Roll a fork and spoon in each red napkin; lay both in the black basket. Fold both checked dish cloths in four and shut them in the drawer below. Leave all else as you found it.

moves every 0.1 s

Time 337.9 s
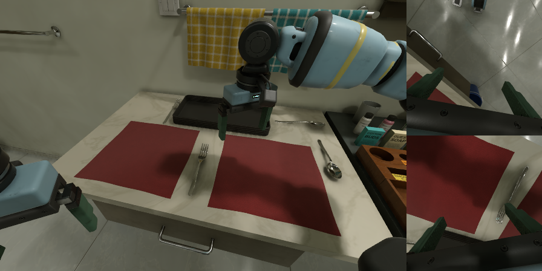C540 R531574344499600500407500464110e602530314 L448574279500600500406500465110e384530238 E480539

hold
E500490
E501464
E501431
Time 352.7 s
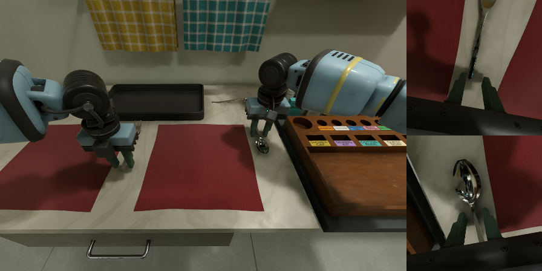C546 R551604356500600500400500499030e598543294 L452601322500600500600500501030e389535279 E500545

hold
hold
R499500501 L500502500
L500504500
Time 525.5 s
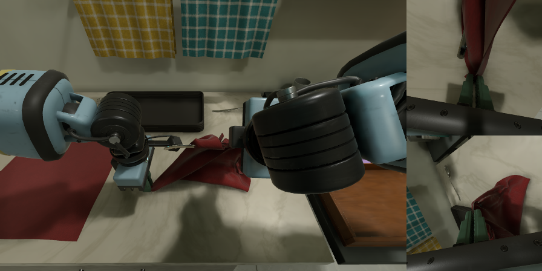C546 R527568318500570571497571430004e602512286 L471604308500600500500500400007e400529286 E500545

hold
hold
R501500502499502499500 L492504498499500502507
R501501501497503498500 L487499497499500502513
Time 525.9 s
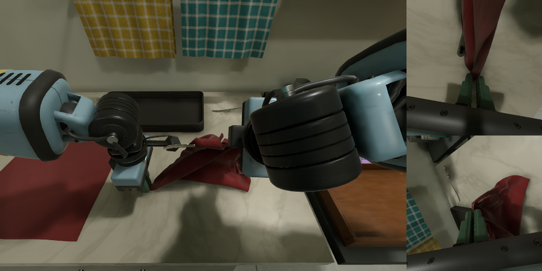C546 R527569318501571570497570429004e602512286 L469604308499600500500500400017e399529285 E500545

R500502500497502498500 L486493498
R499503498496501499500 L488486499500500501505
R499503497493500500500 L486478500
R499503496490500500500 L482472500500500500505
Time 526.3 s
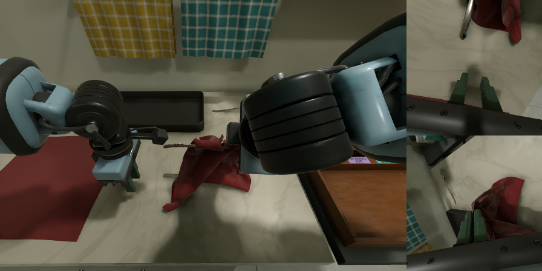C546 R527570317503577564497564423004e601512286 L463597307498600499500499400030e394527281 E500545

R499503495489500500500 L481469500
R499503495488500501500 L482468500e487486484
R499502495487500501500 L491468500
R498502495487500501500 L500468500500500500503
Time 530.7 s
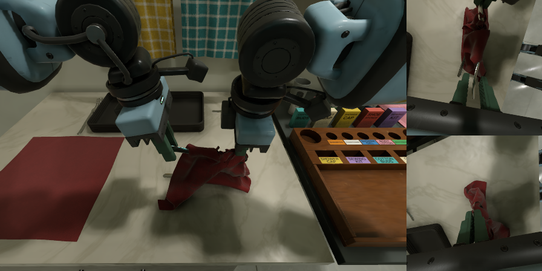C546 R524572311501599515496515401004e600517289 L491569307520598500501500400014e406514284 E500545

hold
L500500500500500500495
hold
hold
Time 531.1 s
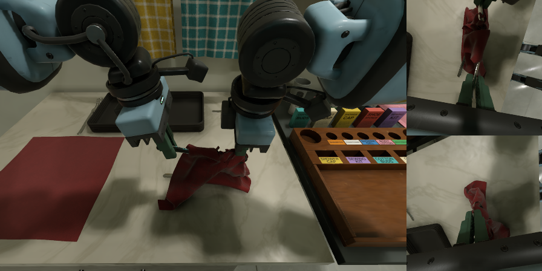C546 R524572311501599515496515401004e600517289 L491569307520598500501500400008e406514284 E500545

hold
hold
hold
L500500500500500500503
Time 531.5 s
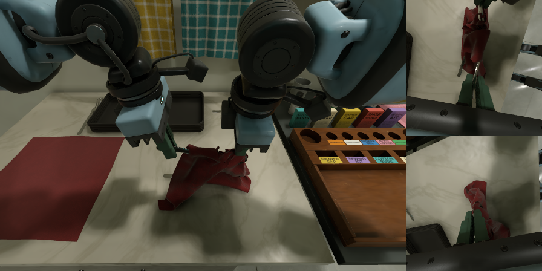C546 R524572311501599515496515401004e600517289 L491569307520598500501500400008e406514284 E500545

L500500500500500500503
L500500500500500500496
hold
hold
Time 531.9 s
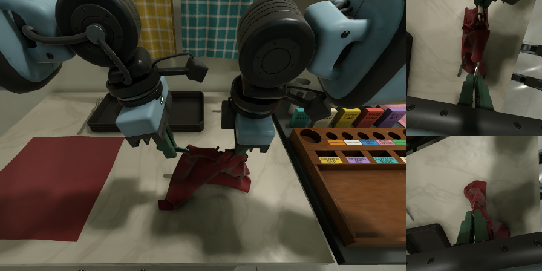C546 R524572311501599515495515401004e600517289 L491569307520598500501500400006e406514284 E500545

L500500500500500500497
hold
hold
hold
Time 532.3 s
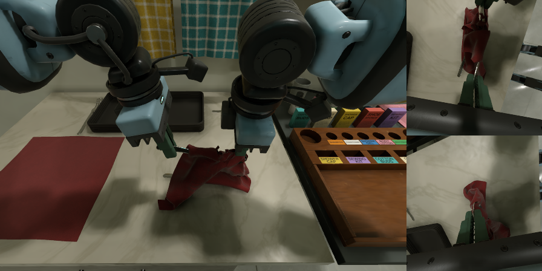C546 R524572311501599515495515401004e600517289 L491569307521598500502499400005e406514284 E500545

hold
L500500499501501500504
hold
hold
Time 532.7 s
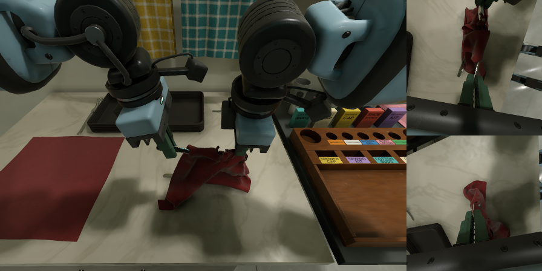C546 R524572311501599515496515401004e600517289 L491569307521598500502500400005e406513284 E500545

L500500500
hold
L500500500500501500500
hold
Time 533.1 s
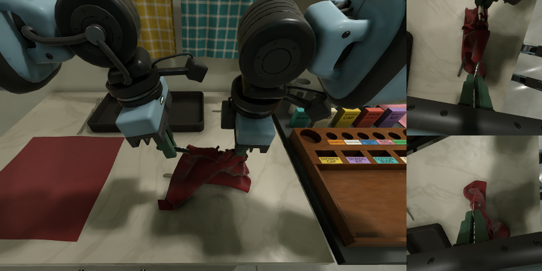C546 R524572311501599515495515401004e600517289 L491569307521598500502500400005e406514284 E500545

hold
R500500499500500500526
hold
hold
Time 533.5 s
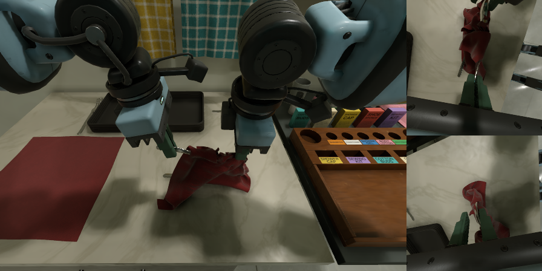C546 R524572311501599515495515401027e600517289 L491569307520598500501500400003e406514284 E500545

L500500500500501500504
hold
hold
hold
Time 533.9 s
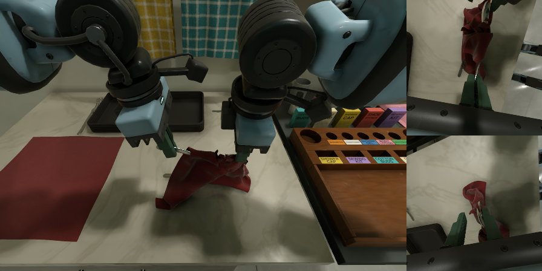C546 R524572311501599515495515401030e600517289 L491569307520598500501500400003e406514284 E500545

hold
hold
R503495499498499500503 L496500499
R506490498495499501504 L491500499
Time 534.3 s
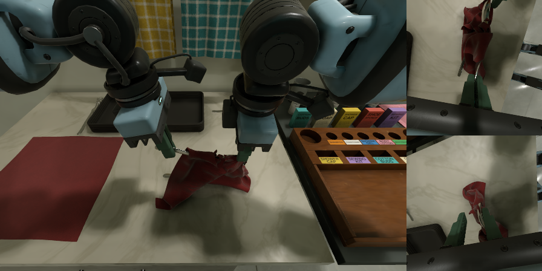C546 R525571311501599513496513401034e600517289 L490569307520598500501500400003e405514284 E500545

R507487497495499501500 L488500499
R507489496495499500500 L489502500500500499500
R504496498496499500500 L488506500
R500505500497499500503 L486511500
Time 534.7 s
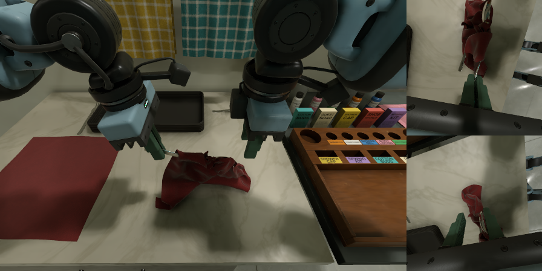C546 R527568310500600506497506400037e603517288 L484571307521598500501500400003e401516282 E500545

R499509500497499500500 L486514500
R498509500498499500500 L486514500
R499508500498499500500 L486513500
R499508500498499500503 L485513500
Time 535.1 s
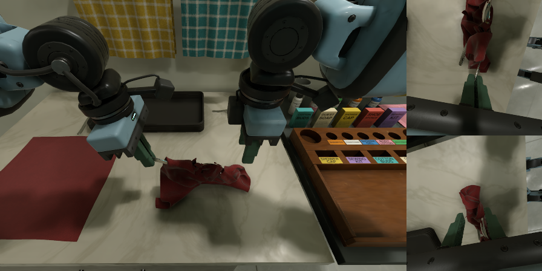C546 R527571310500600503499503400040e602519289 L478577307521598500501500400003e395520280 E500545

R499509500497499500500 L486514500
R498509500498499500500e498502502 L487513500e490505493
R499505500499499500500 L492507500
hold
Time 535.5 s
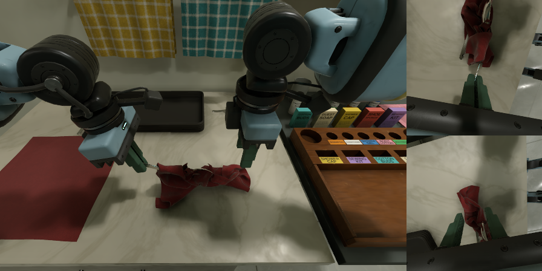C546 R526574310500600500501500400040e601521289 L474581307521598500501500400003e391522277 E500545

L500500500
hold
L500500500
hold
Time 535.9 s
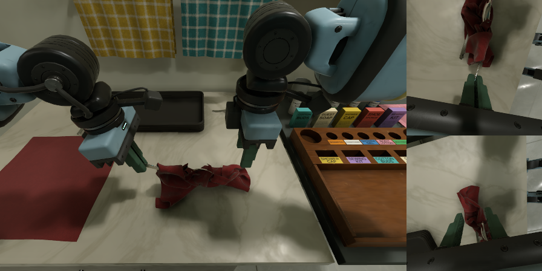C546 R526574310500600500501500400040e601521289 L474581307521598500501500400003e391522277 E500545

hold
hold
hold
R494511498
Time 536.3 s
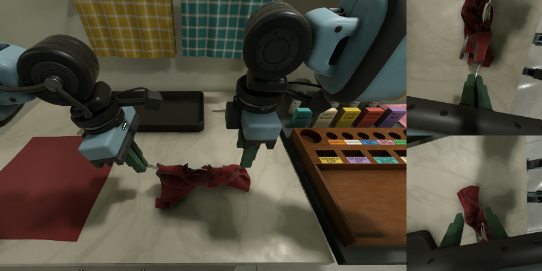C546 R526574310500600500500500400040e601521289 L474581307521598500501500400003e391522277 E500545

R488522496500500500503
R486526496
R487525497
R491521497
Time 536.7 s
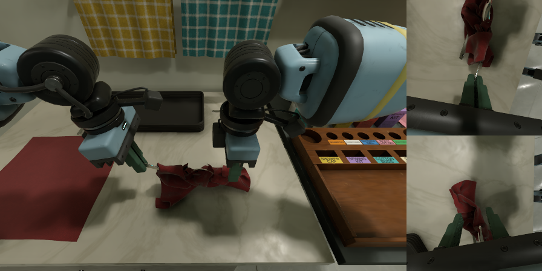C546 R520586308500600500501500400043e597525293 L474581307521598500501500400003e391522277 E500545

R496518498e495506503
R499516500e497505502
R498516500e499507502
R498517499
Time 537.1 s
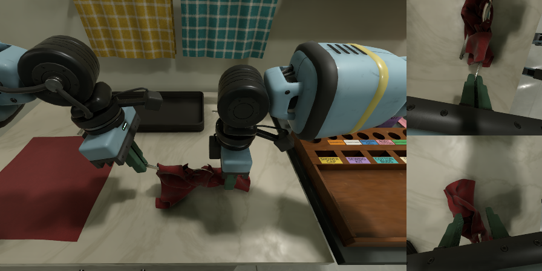C546 R519593308500600500501500400043e595529294 L474581307521598500501500400003e391522277 E500545

R499515499
R499509500
hold
R500500500
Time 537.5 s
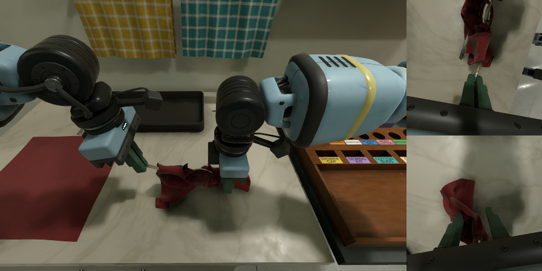C546 R519596308500600500501500400043e595531294 L474581307521598500501500400003e391522277 E500545

hold
hold
R500500500500500500492
hold
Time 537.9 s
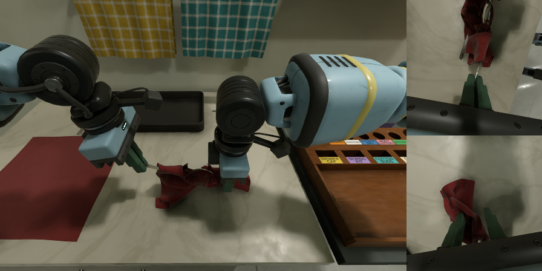C546 R519596308500600500501500400035e595531294 L474581307521598500501500400003e391522277 E500545

R500500500500500500496
hold
R500500500500500500492
hold
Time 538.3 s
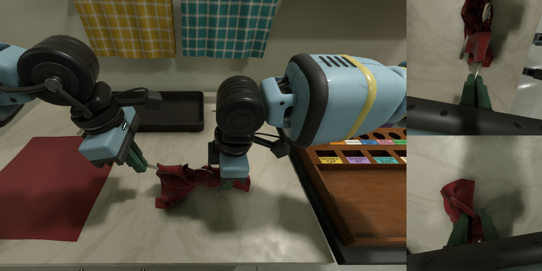C546 R519596308500600500501500400024e595531294 L474581307521598500501500400003e391522277 E500545

R500500500500500500492
hold
R500500500500500500494
hold
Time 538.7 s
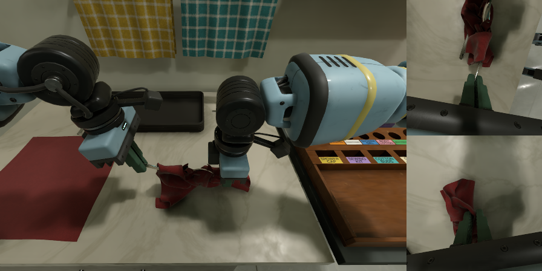C546 R519596308500600500501500400010e595531294 L474581307521598500501500400003e391522277 E500545

R500500500500500500497
hold
R500500500500500500497
hold
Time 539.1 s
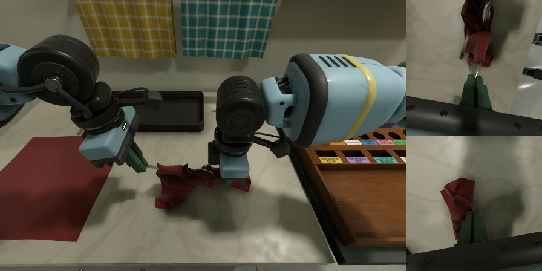C546 R519596308500600500501500400002e595531294 L474581307521598500501500400003e391522277 E500545

hold
hold
hold
hold
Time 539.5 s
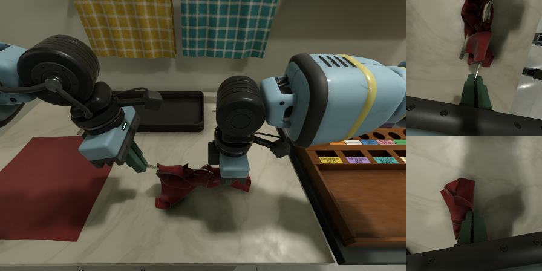C546 R519596308500600500501500400002e595531294 L474581307521598500501500400003e391522277 E500545

R501499500
R503499500
R505499500
R506499500
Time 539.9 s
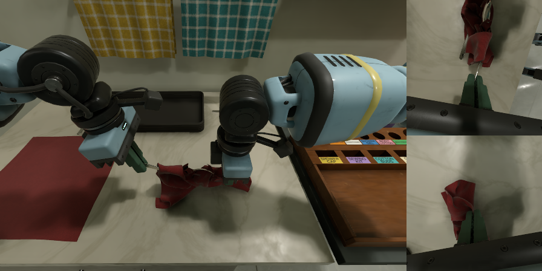C546 R521596308500600500501500400002e596531294 L474581307521598500501500400003e391522277 E500545

R506499500
R506499500
R506499500
R506499499
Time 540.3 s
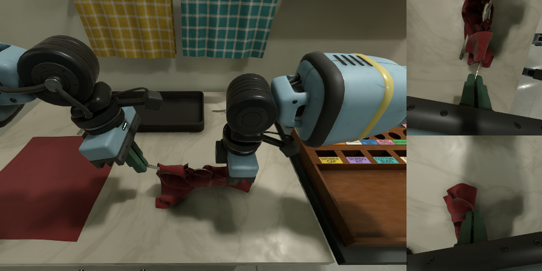C546 R523595308500600500501500400002e599531293 L474581307521598500501500400003e391522277 E500545

R506500499
R507500500
R507500500
R508500500
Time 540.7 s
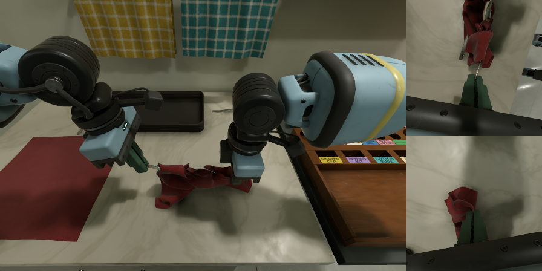C546 R525595307499600500501500400002e601531292 L474581307522598500501500400003e391522277 E500545

R508500500
R509500500
R509501500
R508500500
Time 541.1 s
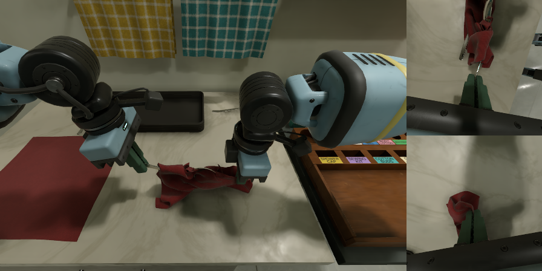C546 R528595307499600500501500400002e603531291 L474581307521598500501500400003e391522277 E500545

R507500499
R508500499
R509501500e504496497
R509501500
